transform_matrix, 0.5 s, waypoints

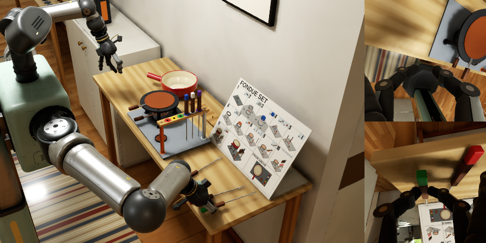R 509 -367 37, 58 -1 -82, 7 100 4, 8, tips 0 -16 144, 23 90 139, 0 11 146, -23 89 140. L 489 425 202, 24 -24 -94, 25 -92 30, 21, tips 0 20 145, 23 -103 129, 0 -19 147, -23 -102 129. Base. Camera -68 -1207 1135, 39 71 -59, 87 -49 -1
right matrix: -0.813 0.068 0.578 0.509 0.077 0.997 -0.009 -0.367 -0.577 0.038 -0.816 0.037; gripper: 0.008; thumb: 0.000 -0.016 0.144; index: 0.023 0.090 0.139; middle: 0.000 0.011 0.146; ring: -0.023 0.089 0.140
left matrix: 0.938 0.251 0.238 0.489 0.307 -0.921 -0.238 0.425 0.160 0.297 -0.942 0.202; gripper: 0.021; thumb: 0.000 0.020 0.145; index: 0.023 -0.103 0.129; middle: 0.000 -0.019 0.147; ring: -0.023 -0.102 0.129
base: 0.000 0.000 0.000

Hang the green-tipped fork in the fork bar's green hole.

right matrix: -0.719 -0.315 0.619 0.519 -0.411 0.911 -0.014 -0.323 -0.560 -0.265 -0.785 0.147; gripper: 0.000; thumb: 0.000 -0.010 0.143; index: 0.023 0.085 0.142; middle: 0.000 0.003 0.143; ring: -0.023 0.084 0.142
left matrix: 0.938 0.251 0.239 0.488 0.307 -0.921 -0.238 0.425 0.160 0.297 -0.941 0.202; thumb: 0.000 0.021 0.145; index: 0.023 -0.102 0.130; middle: 0.000 -0.018 0.147
